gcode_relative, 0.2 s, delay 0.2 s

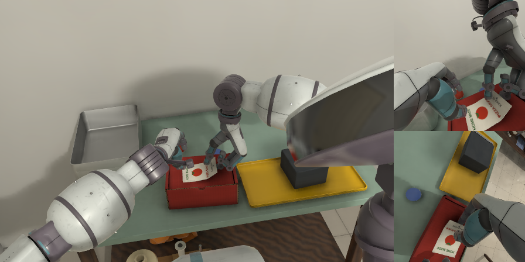R 764 93 121, 2 67 -74, -25 -72 -65, 2, tips 21 42 153, 24 74 155, 8 54 93. L 796 186 143, 39 -27 -88, -90 9 -42, 40, tips 22 -27 154, 30 -88 154, 6 -88 155. Base. Camera -79 212 883, 80 -7 -60, -14 -99 -7

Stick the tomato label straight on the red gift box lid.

T1 G91 G1 X0.0 Y0.0 Z0.0 A0.0 B0.0 C0.0 S2.3
T1 M100 (index) 0.1 1.1 -1.0
T2 G91 G1 X-0.4 Y-1.1 Z-12.2 A0.0 B0.0 C0.0 S40.6
